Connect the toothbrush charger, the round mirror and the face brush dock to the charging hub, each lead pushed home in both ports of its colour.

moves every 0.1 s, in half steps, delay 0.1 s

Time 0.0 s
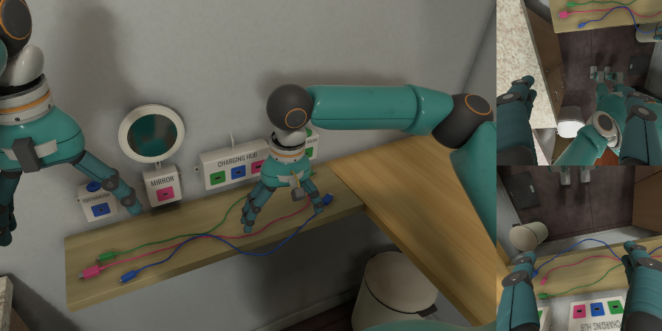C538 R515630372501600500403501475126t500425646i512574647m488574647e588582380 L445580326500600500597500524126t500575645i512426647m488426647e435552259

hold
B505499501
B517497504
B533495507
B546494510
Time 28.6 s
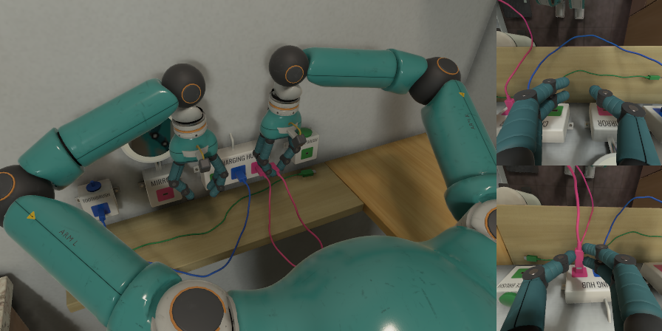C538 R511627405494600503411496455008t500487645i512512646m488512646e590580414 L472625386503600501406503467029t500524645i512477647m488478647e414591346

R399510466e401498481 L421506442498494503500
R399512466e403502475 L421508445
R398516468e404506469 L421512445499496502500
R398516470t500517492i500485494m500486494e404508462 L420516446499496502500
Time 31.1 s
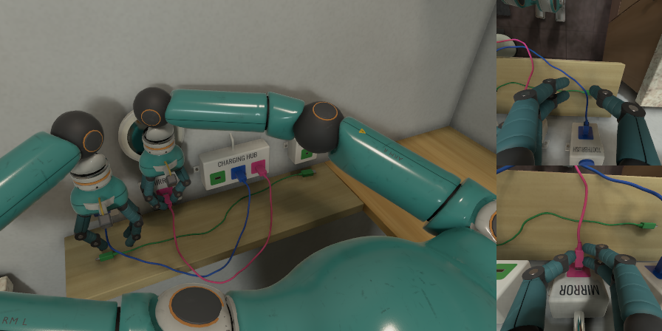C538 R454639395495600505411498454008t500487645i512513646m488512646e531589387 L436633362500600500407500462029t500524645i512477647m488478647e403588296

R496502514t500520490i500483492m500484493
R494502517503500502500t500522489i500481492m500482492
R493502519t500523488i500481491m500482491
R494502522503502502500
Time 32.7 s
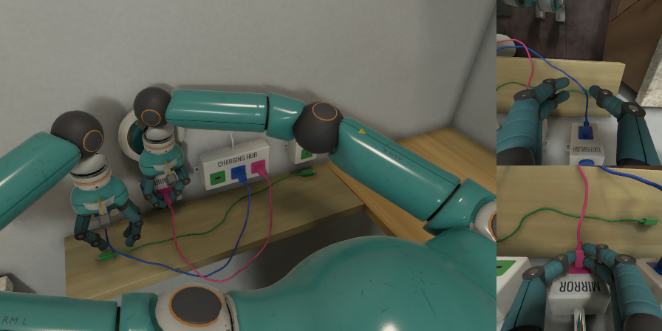C538 R453639397495600506411498454007t500488645i512512646m488511646e531589388 L436633362500600500407500462029t500524645i512477647m488478647e403588296

Rt500518492i500486495m500486494
Rt500514493i500489496m500489495 L498498499t500497500i500503500m500503500
Rt500505498i500496499m500496499 L488496497500498500500t500495499i500504499m500504499
Rt500499500i500500499m500501500 L476494493498492499500t500497500i500503500m500503500
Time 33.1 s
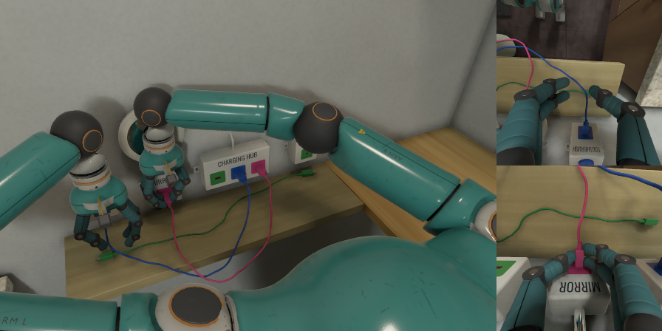C538 R453640397495600507411498454008t500487645i512513646m488512646e531589388 L435632362500600500408500462027t500522645i512478647m488479647e403588296

Rt500498500i500502500m500502500 L467496489498478499500t500495499i500504499m500504499
R502498497t500497500i500503500m500503500 L462498489499464497500t500501500i500499500m500499500
R508486486t500496500i500504500m500504500 L466502493499458497500t500501500i500500501m500499500
R519470477t500492500i500507500m500509500e520472513 L473504495498458499500t500502501i500499501m500499501
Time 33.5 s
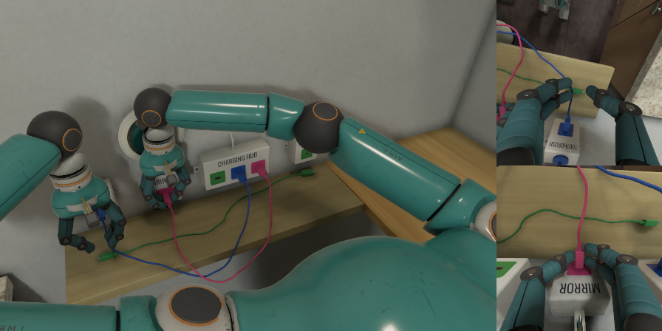C538 R454639396495600506411498454013t500484645i512515646m488515647e531589388 L428632360502600500417501445021t500519645i512481646m488481646e404586291

R542456470501498503500m500507500e547460534 L477504495498460499500
R565452467501494506500e570456550 L480504497499462497500
R587460476503490511500e596462566 L482506498499460497500
R600474491505486515500t500499500i500501500e614472570 L482506498498460499500
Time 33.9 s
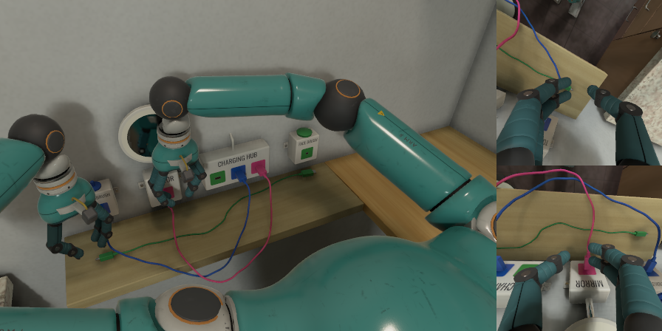C538 R467630389490599508413495450027t500477645i512522646m488522647e546580398 L423633359504600499440502420023t500521646i512480647m488481647e406585287

R607488505506484518500 L484508499498458499500
R611500514507484519500 L486510501498458499500
R612510524508484521500 L487510499499458497500
R610516530508482521500e651522541 L487508499499458497500
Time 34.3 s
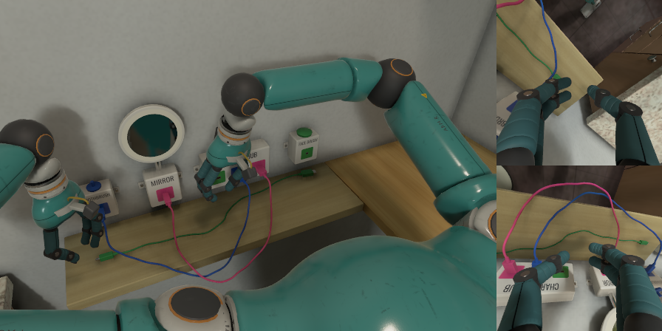C538 R487628391476596511420487441028t500477645i512522646m488522647e567578409 L420634359505600500464502407023t500521646i512480647m488481647e406585286

R608520534508482521500 L488510500498458499500
R604524538510482522500 L490512501498458499500
R602530544511482523500 L490512501499458497500
R600532547513482524500 L492514502499458497500
